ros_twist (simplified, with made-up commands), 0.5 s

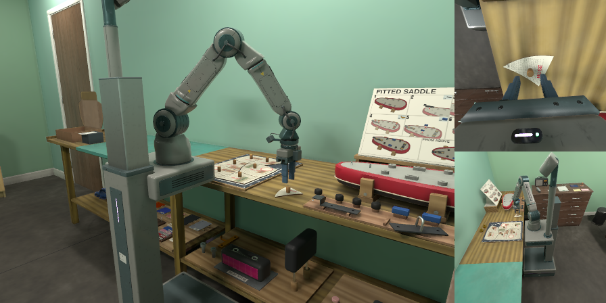R 288 -403 63, 0 0 -100, 100 4 0, 42. Base. Camera -701 -966 421, 73 65 -22, 66 -75 -3

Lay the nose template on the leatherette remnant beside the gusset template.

twist: {linear: {x: 0.000, y: -0.001, z: -0.071}, angular: {x: 0.00, y: 0.00, z: 0.00}}
gripper: {position: 0.042}
cmd_vel: {linear: {x: 0.000, y: 0.000}, angular: {z: 0.000}}
